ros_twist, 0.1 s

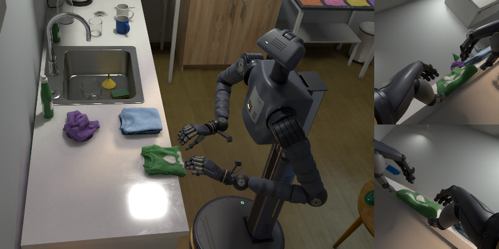R 382 -49 37, 77 35 -54, 49 22 84, 49, tips 15 15 125, 21 79 126, 4 79 126, -13 79 122, -28 82 110. L 386 91 40, 75 -40 -53, -47 24 -85, 50, tips 14 -14 124, 21 -80 126, 4 -80 125, -12 -80 122, -28 -83 109. Base. Camera 827 1312 1434, -23 -71 -66, -97 21 11

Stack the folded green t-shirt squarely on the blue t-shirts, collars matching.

right_twist: {linear: {x: -0.020, y: -0.006, z: -0.043}, angular: {x: 0.18, y: -0.45, z: -0.07}}
right_gripper: {position: 0.059}
right_thumb: {thumb_x: 0.000, thumb_y: -0.019, thumb_z: 0.001}
right_index: {index_x: 0.000, index_y: 0.020, index_z: 0.000}
right_middle: {middle_x: 0.000, middle_y: 0.025, middle_z: 0.001}
right_ring: {ring_x: 0.000, ring_y: 0.020, ring_z: 0.000}
right_little: {little_x: -0.001, little_y: 0.021, little_z: 0.001}
left_twist: {linear: {x: -0.019, y: 0.003, z: -0.050}, angular: {x: -0.20, y: -0.43, z: 0.12}}
left_gripper: {position: 0.063}
left_thumb: {thumb_x: 0.005, thumb_y: 0.024, thumb_z: 0.000}
left_index: {index_x: 0.000, index_y: -0.019, index_z: 0.000}
left_middle: {middle_x: 0.000, middle_y: -0.020, middle_z: 0.000}
left_ring: {ring_x: 0.000, ring_y: -0.016, ring_z: 0.000}
left_little: {little_x: -0.001, little_y: -0.022, little_z: -0.002}
cmd_vel: {linear: {x: 0.000, y: 0.000}, angular: {z: 0.00}}
